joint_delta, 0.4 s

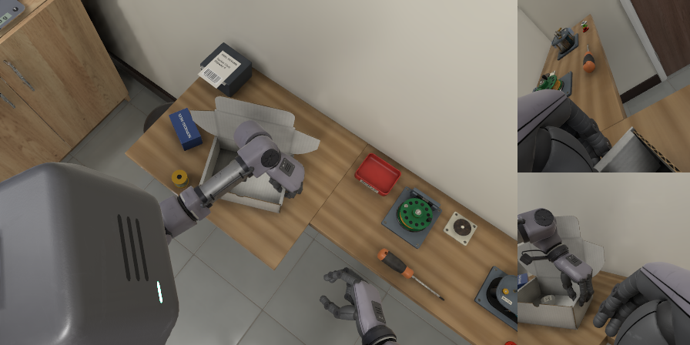R joints 7 14 113 68 -87 -4, 440 -132 212, -30 61 -74, 81 57 14, 30, tips 15 24 124, 22 69 125, 5 69 125, -11 40 66, -27 38 60. L joints 21 -5 79 28 -83 -62, 540 134 68, 0 0 -100, -44 90 -1, 5, tips 16 -35 124, 21 -56 125, 5 -53 124, -12 -41 57, -27 -39 53. Torso joints 556. Base. Camera 259 -103 1132, 23 28 -93, 80 -60 1

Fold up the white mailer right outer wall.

R500500500500500500499t500500500i500500500m500500500r500500499l500500499 L492492515521428410495t500484495i499510496m500505498r500500500l500499498 B500500500
